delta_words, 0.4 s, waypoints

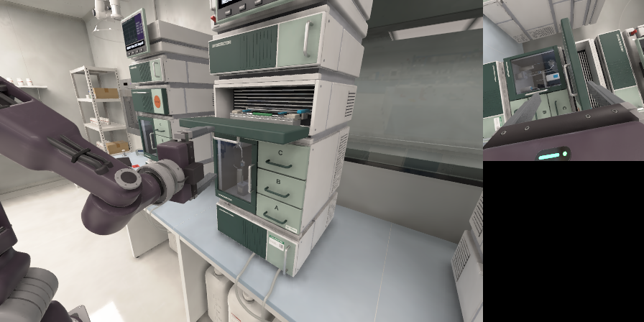R -79 138 454, 35 0 94, 0 -100 0, 110. Camera 1429, 0 33 95, 100 0 0

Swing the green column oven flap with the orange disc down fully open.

done
